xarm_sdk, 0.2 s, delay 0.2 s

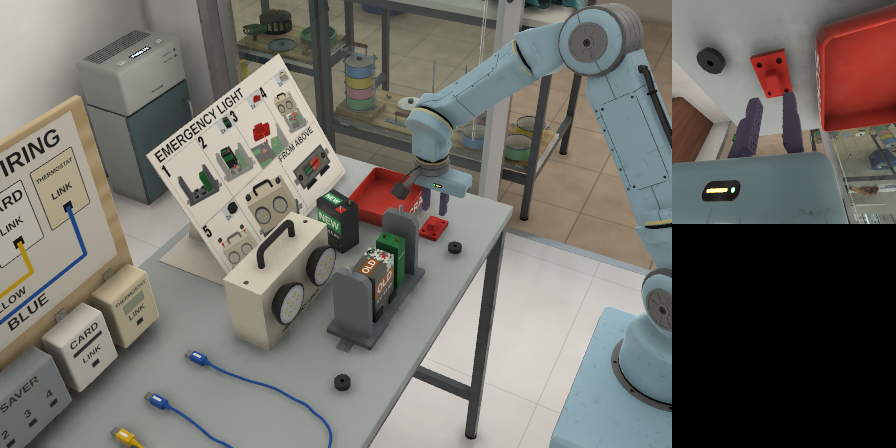R 548 -124 62, 0 0 -100, 100 -1 0, 25. Camera 115 893 928, 42 -65 -64, -86 -51 -4
arm.set_servo_cartesian([548.1, -124.0, 61.5, 179.7, -0.2, 89.6])
arm.set_gripper_position(293)

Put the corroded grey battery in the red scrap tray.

arm.set_servo_cartesian([548.9, -110.2, 159.4, 179.8, -0.2, 89.5])
arm.set_gripper_position(694)
